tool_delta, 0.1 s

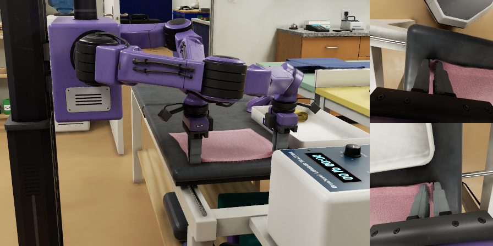R 274 424 1187, -1 100 6, 22 6 -97, 14. L 31 424 1129, 0 100 5, -22 -5 97, 13. Base. Camera 439, 0 28 96, 100 -1 0

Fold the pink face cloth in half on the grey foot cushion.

R499495502501500500493 L500505503498501500493 B500500500
